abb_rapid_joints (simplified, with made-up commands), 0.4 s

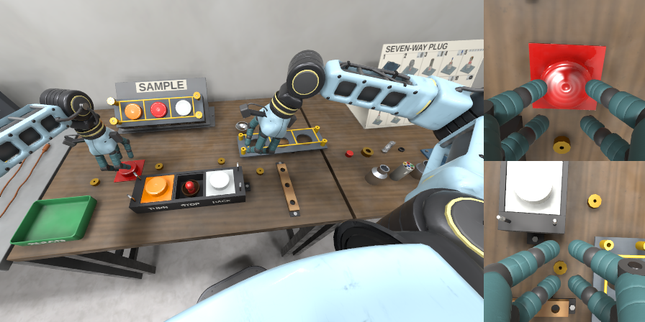R joints 87 76 -81 128 98 -74 65, 410 -201 150, 16 33 -93, 97 -24 8, 7, tips 18 -11 131, 19 11 131, -19 11 131, -19 -11 131. L joints 87 26 -95 61 -88 83 19, 596 179 57, 0 -3 -100, 97 -26 0, 31, tips 19 25 130, 19 -22 129, -19 -22 130, -19 23 129. Torso joints 688. Base. Camera 122 -31 529, 54 -24 -80, -41 -91 0
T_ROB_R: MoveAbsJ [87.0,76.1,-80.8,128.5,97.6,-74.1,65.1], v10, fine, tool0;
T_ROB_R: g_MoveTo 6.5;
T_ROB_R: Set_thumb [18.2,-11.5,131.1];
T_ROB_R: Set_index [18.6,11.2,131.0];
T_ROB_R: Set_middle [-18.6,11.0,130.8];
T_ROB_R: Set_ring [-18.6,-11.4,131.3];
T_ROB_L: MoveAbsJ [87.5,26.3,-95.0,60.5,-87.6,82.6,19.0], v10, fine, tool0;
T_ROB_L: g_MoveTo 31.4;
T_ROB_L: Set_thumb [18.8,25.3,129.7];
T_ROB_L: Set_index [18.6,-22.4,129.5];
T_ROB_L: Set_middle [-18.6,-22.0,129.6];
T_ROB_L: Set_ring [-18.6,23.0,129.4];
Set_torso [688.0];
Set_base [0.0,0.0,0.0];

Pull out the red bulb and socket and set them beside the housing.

T_ROB_R: MoveAbsJ [87.1,76.1,-80.7,128.4,97.7,-74.3,65.1], v10, fine, tool0;
T_ROB_R: g_MoveTo 7.0;
T_ROB_R: Set_thumb [18.2,-11.4,131.2];
T_ROB_R: Set_index [18.6,11.6,131.2];
T_ROB_R: Set_middle [-18.6,12.0,131.2];
T_ROB_R: Set_ring [-18.6,-11.3,131.4];
T_ROB_L: MoveAbsJ [93.6,33.5,-90.9,82.2,-79.8,83.5,46.7], v300, fine, tool0;
T_ROB_L: g_MoveTo 18.7;
T_ROB_L: Set_thumb [18.9,17.3,129.8];
T_ROB_L: Set_index [18.6,-12.0,128.5];
T_ROB_L: Set_middle [-18.6,-11.7,128.6];
T_ROB_L: Set_ring [-18.6,12.7,128.3];
Set_torso [686.8];
Set_base [-0.1,0.0,0.0];
